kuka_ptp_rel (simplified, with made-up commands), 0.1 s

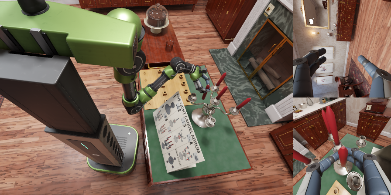R joints 53 -5 133 -28 -66 136, 209 -653 1102, -49 -70 -52, -81 58 -1, 10, tips 0 -13 144, 12 12 146, -12 17 146. L joints 14 -19 140 0 -81 0, 501 326 1083, 95 24 -18, -17 -4 -98, 80, tips 0 49 146, 12 -48 147, -12 -48 147. Torso joints 674. Base. Camera -347 -345 1817, 53 5 -85, 12 -99 2

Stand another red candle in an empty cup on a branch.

R: PTP_REL {A1 2.99, A2 1.24, A3 0.37, A4 0.40, A5 -1.37, A6 -1.05}
R: GRIP(0.0)
L: GRIP(79.9)
